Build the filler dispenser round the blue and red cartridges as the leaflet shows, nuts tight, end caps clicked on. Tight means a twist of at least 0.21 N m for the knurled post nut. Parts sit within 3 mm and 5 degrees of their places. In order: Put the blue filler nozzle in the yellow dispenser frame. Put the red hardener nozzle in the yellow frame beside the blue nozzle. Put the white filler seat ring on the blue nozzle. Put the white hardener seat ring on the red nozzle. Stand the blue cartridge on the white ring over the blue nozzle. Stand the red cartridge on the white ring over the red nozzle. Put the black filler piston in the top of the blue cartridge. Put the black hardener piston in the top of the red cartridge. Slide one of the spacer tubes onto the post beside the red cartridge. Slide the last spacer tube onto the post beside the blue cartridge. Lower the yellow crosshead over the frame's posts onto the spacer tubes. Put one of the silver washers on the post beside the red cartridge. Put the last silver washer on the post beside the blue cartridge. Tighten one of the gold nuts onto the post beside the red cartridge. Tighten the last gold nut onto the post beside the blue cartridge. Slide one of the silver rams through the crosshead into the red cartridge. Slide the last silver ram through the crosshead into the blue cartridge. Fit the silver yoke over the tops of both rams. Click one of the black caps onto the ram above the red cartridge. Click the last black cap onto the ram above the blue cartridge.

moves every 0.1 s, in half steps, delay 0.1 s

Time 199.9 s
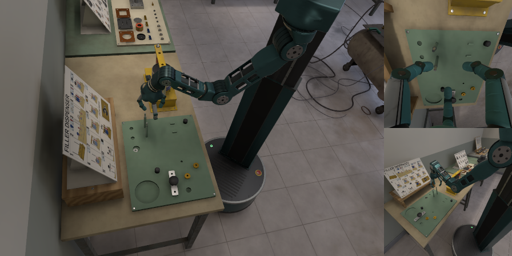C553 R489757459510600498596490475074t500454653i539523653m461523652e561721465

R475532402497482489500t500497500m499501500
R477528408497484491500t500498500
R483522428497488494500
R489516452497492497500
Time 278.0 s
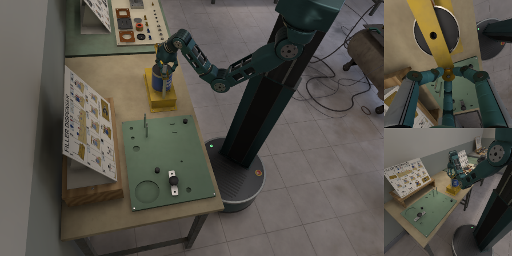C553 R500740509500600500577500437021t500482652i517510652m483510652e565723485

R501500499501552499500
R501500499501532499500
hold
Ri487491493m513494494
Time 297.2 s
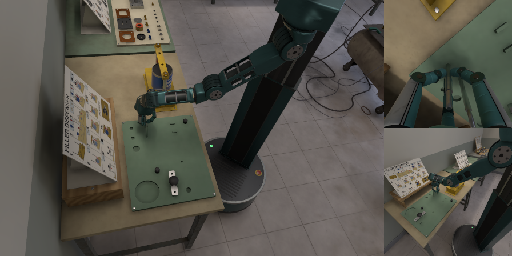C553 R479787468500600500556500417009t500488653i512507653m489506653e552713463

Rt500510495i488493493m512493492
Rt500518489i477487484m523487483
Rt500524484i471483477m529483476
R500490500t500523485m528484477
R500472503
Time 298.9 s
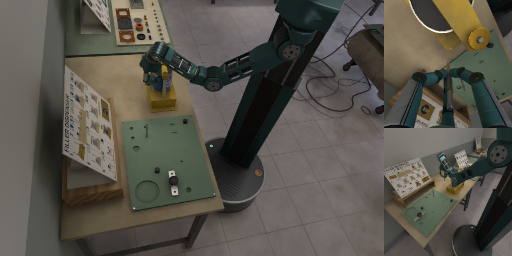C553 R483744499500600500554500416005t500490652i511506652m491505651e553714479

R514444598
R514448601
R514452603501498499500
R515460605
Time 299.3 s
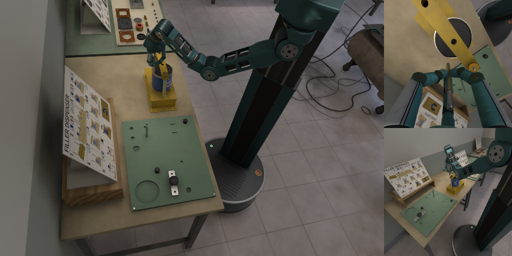C553 R486731519500600500555500417005t500490652i511506652m491505651e550708490

R515470605
R515482602
R513494588
R510504565
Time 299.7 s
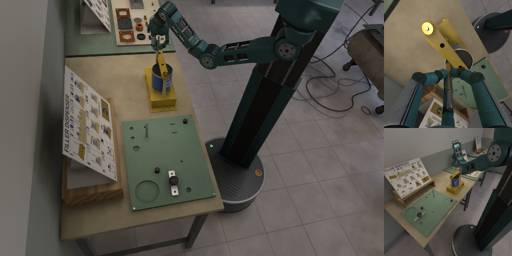C553 R489725540501600500556500417005t500490652i511506652m491505651e549702502

R505508537
hold
R500500500500500500500
hold
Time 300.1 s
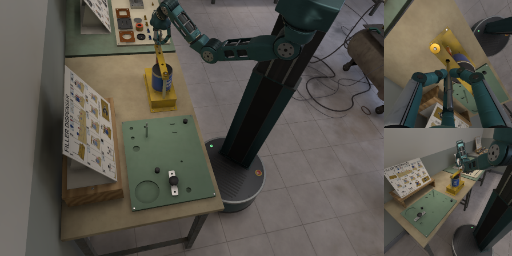C553 R490726549501600500556500417005t500490652i511506652m491505651e551700507

hold
R501508504501500499500
R500516506501500496500i471484477m527485479
R500518506
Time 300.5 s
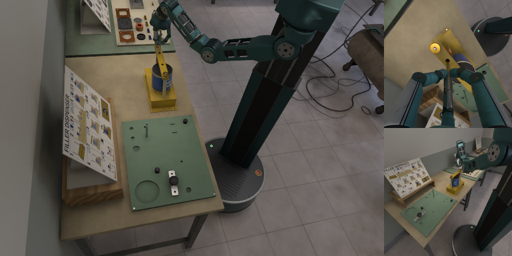C553 R490727549501600500556500417005t500490652i511506652m491505651e550700507

R499514501
R500514500
R500516500501500499500m528486479
R501518496507500499500m528486479
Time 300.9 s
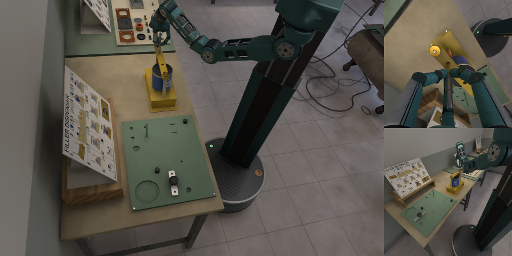C553 R490730550503600500556499417005t500490652i511506652m491505651e551701507

R502518493514500500500m528486479
R500514492513500502500m528486479
R501510496508500500500t500521487m528486479
R500510500m528486479
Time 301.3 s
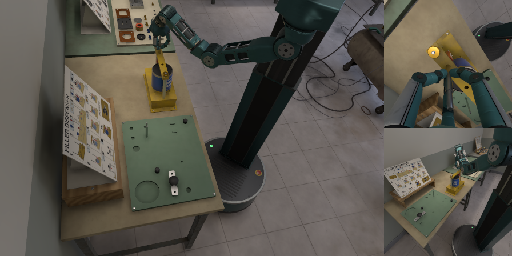C553 R490734549503600507556504417005t500490652i511506652m491505651e552704504

R500512500m528486479
R500508500m528486479
Rm528486479
Rm528486479
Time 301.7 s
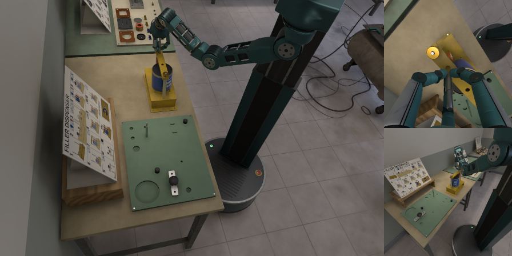C553 R490736549503600509556506417005t500490652i511506652m491505651e553706503

Rm528486479
Rm528486479
Rm528486479
Rm528486479
R500500500497500500500m528486479
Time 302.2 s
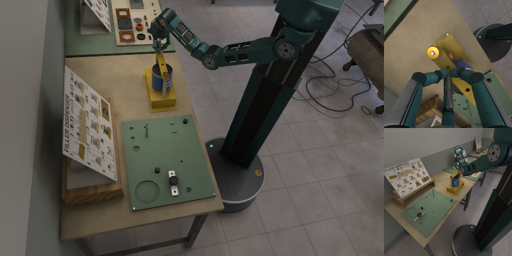C553 R490736549503600509556505417005t500490652i511506652m491505651e553706503

R501504504492500500500m528486479
R501508507484500501500m528486479
R500510506487500501500m528486479
R500510503m528486479
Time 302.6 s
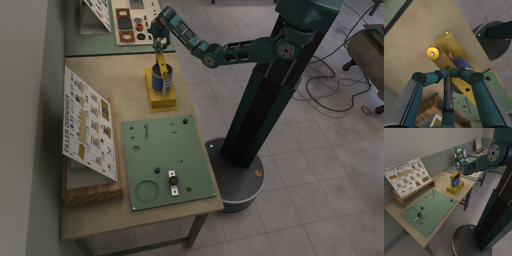C553 R490737550503600503556501417005t500490652i511506652m491505651e552704505

R500510500m528486479
R501510499m528486479
R500506500m528486479
Rm528486479
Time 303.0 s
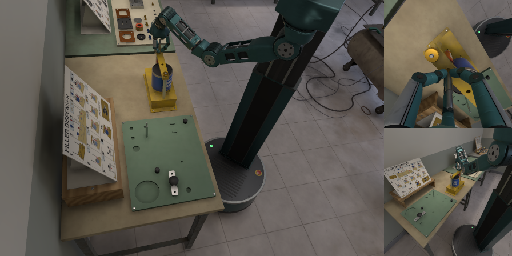C553 R490739550503600501556499417005t500490652i511506652m491505651e553704506

Rm528486479
Rm528486479
Rt500516490i477487483m522489485
Rt500506497i492495495m508496496
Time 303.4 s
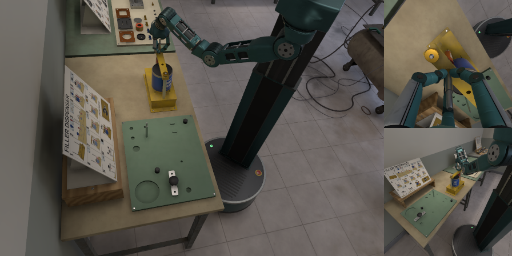C553 R490740550503600501556499417005t500490652i511506652m491505651e553704506

Rt500499500i501500500m499500500
Rt500499500
Rt500499500i501501500m499501500
Rt500498500i501501500m499501500
Rt500494500i505503500m495503500
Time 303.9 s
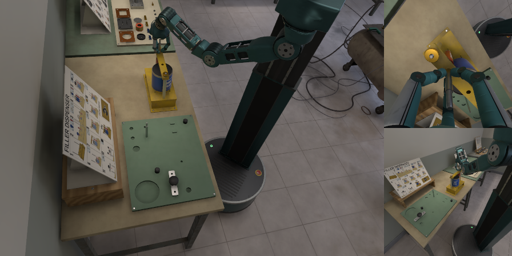C553 R490739550503600501556499417010t500487652i513507652m489506652e553704506

Rt500492500i507504500m493504500
Ri505503500
Ri502501500
R501496499
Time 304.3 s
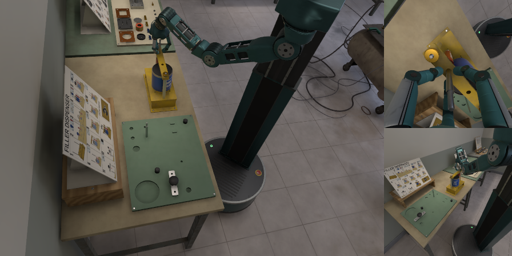C553 R490740550503600501556499417025t500479652i519511652m483510652e553704506

R501478499
R500458500
R499438501
R500430500
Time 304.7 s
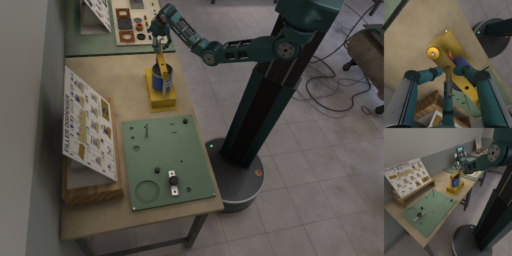C553 R490734550503600501556499417026t500479652i519511652m482510652e552703506

R500430492
R499440482
R496464456
R496494429
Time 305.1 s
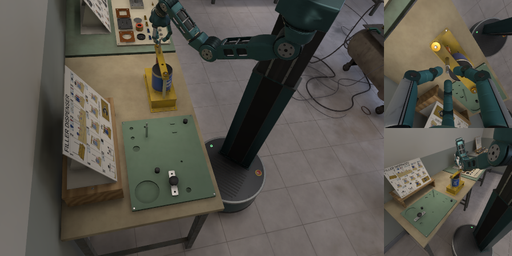C553 R490721548503600501556499417026t500479652i519511652m482510652e549698507

R493522407
R492538397
R492546391
R492546391499502501500
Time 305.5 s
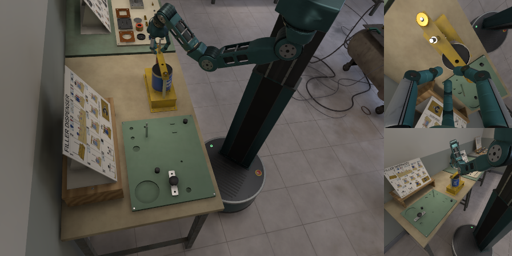C553 R488725529503600501556500417026t500479652i519511652m482510652e548703497

R493546392
R493548392499502501500
R493548392
R492546394499502501500
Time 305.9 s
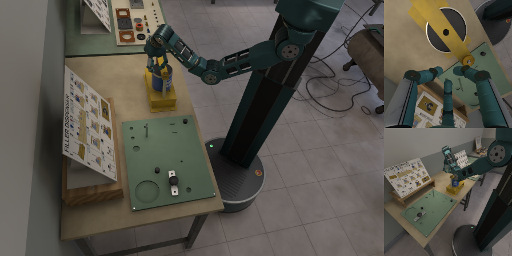C553 R487735507501600501555500416026t500479652i519511652m482510652e551711484

R490546392
R492548394500502500500
R493548392
R493546392499500501500
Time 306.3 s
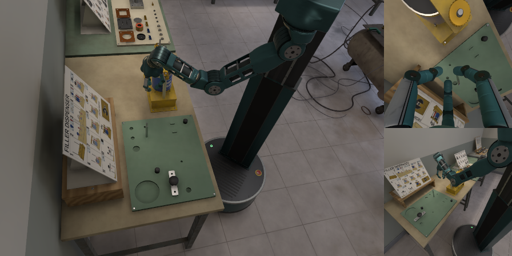C553 R485745485501600501554500416026t500479652i519511652m482510652e553715472

R493546392
R492546397499498501500
R492544405499496501500
R494542419
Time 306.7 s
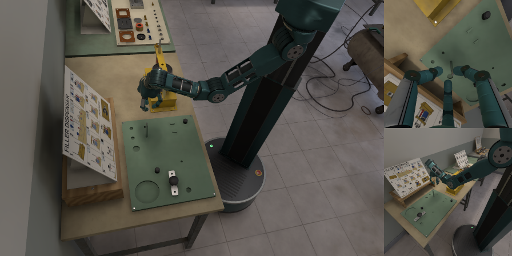C553 R484754463501600500554500416026t500479652i519511652m482510652e555715462

R497542448
R499540476
R500526494
hold
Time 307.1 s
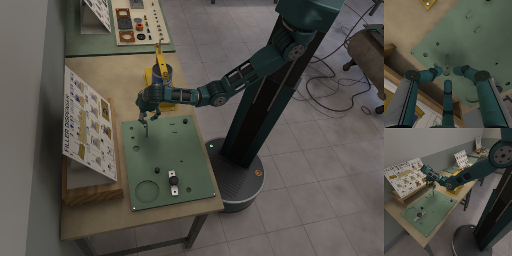C553 R483763454500600500555500417026t500479652i519511652m482510652e555715456

hold
R500500500
R500504500
R497522500t500503499i496498498m504498498
R497546500500498500500t500501500i499499500m501500500
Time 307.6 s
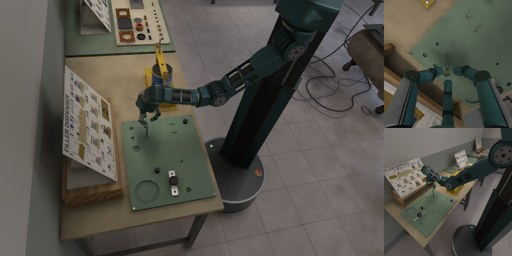C553 R483764454500600500555500417026t500479652i519511652m482510652e556715456

R499570501t500502499i497498499m503498499
R499584501t500505498i494496497m506496497
R500580500t500499501i501501501m499501501
R499566499
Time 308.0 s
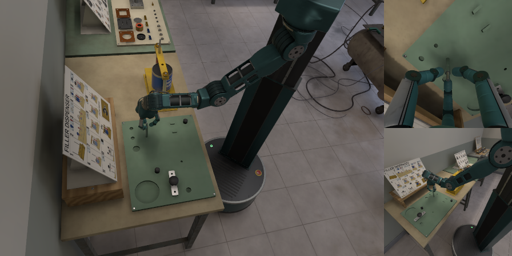C553 R482777454501600500556499417018t500482651i515509651m485508651e556715457

R499544499
R500526500
hold
R501504501
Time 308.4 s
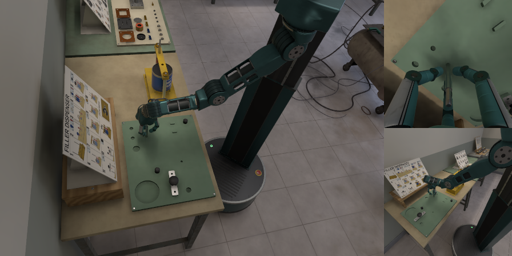C553 R482787454500600500556499417023t500480653i517510652m483510652e554713456

R500500500
hold
Rt500503500i498499500m502499500
Rt500505500i496498500m504498500
Rt500506500
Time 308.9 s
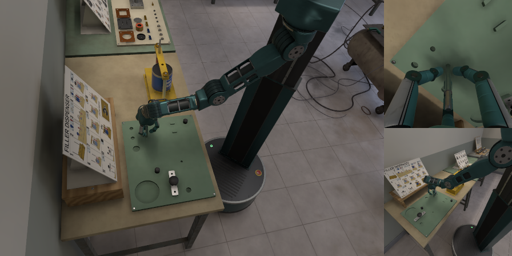C553 R482787454500600500556500417023t500480653i517510652m483510652e554713456

Rt500506500i496497500m504497500
Rt500505500i496497500m504497500
Rt500506500i496497500m504497500
Rt500506500i495497500m505497500
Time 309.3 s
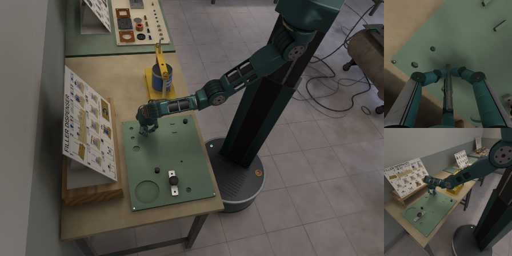C553 R482787454500600500556500417011t500488653i513507653m488507653e554713456

Rt500505497i493496496m507496496
Rt500514491i482489487m518490487
Rt500522484i472484477m528484477
R500496500t500523485i471483477m529484477
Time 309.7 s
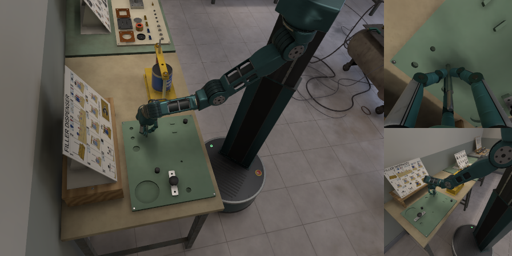C553 R482787454500600500556500417007t500490653i511506653m489506652e554713456

R500480500
R500462506t500521486
R504442524
R508430548500502500500
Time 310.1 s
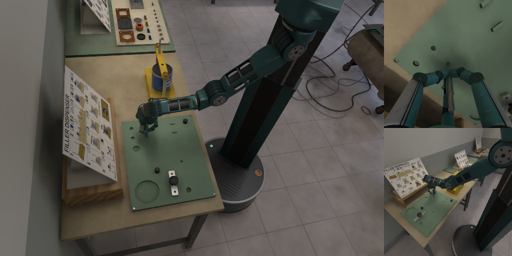C553 R482784454500600500556500417005t500491651i510506652m490506652e555714456

R512422567
R513418577
R514416581
R516416582
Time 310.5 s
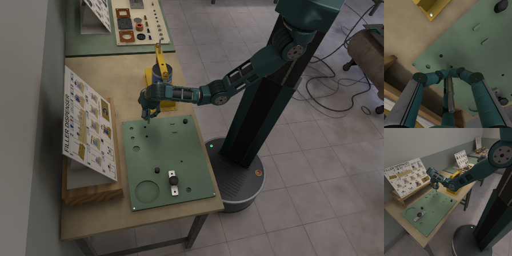C553 R484768466500600499555500417005t500491651i510506652m490506652e559719463

R514414584501500499500
R514414584
R513414582501498499500
R513416582
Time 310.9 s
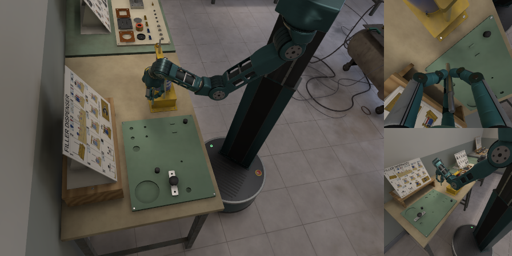C553 R487751483500600500555500417005t500491651i510506652m490506652e558719471

R514416581
R516416582
R516426588499498499500
R517440595
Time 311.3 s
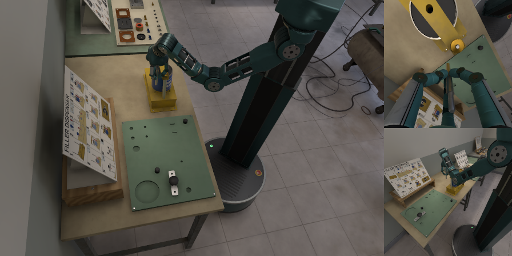C553 R490734500500600500556500417005t500491651i510506652m490506652e553715479

R518460602
R517480601501502499500
R514498581
R510508554
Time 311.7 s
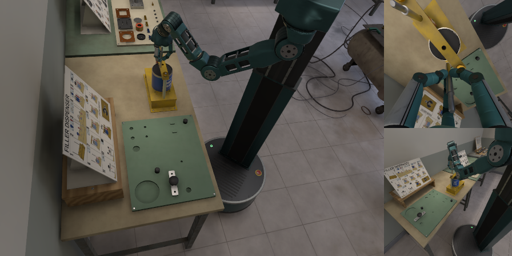C553 R494725520501600499556499417005t500491651i510506652m490506652e552710491

R505508526
R501504507
Rt500521487i471485477m529485477
hold
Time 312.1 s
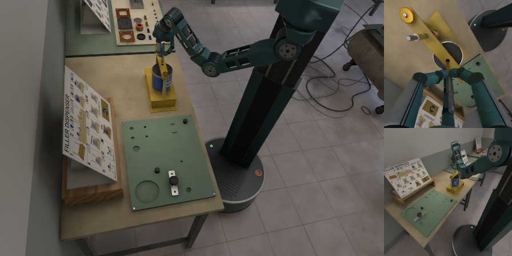C553 R495726527501600500556499417005t500491651i510506652m490506652e553710495

R500500500i471485477m529485477
R500508506496502499500i471485477m529485478
R501516510493502496500i471485477m529485478
R501518510i471485477m529485477
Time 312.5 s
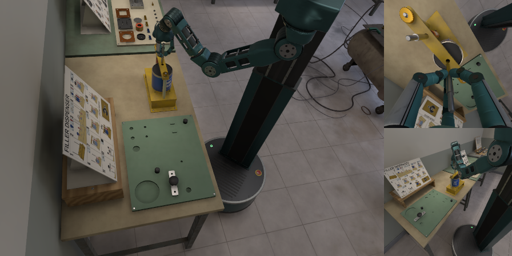C553 R495727528502600499556498417005t500491651i510506652m490506652e553710495

R500514506i471485477m529485477
R501514501i471485477m529485477
R501514499i471485477m529485477
R501516499i471485477m529485477
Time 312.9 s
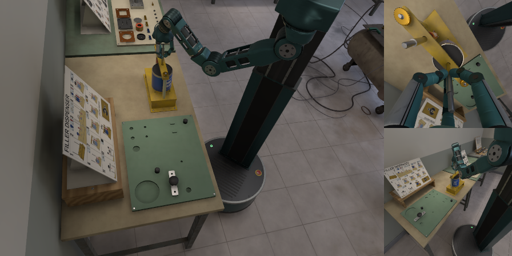C553 R495730529503600497555495417005t500491651i510506652m490506652e553710497

R500518500500500503500t500520487i471485477m529485477
R500516500i471485477m529485477
R500512500i471485477m529485477
R500510500i471485477m529485477
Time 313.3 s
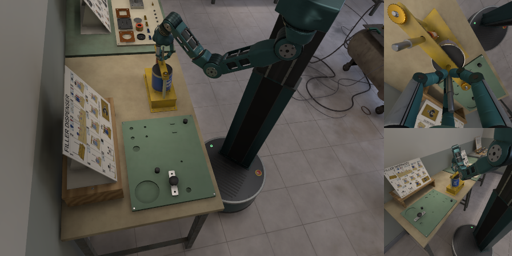C553 R495734529502600497555496417005t500491651i510506652m490506652e555712496

R500510500i471485477m529485477
R500508500i471485477m529485477
Ri471485477m529485477
Ri471485477m529485477
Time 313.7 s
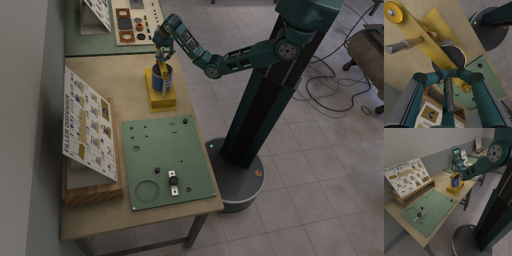C553 R495736529502600497555496417005t500491651i510506652m490506652e556713496

Ri471485477m529485477
R501498499i471485477m529485477
Ri471485477m529486477
R500500500i471485477m529486477
R500510500i471485477m529486477
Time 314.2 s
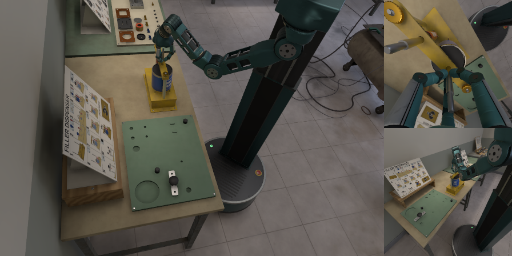C553 R495736529502600497555496417005t500491651i510506652m490506652e556713496

R500518500500500497500i471485477m529486478
R501518499i470485477m529486478
R500512500499500499500i470485477m529486478
Ri470485476m529486477
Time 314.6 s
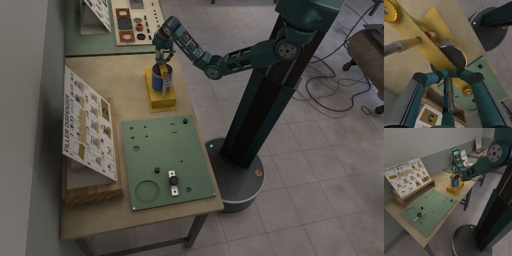C553 R495739529503600497555495417005t500491651i510506652m490506652e556713495

Ri470485476m529486477
Ri470485476m529486477
Ri470485477m529486478
R500500500t500516491i477489484m523489484
Rt500505498i491496496m508496496
Rt500499500i501500500m499500500
Rt500499500
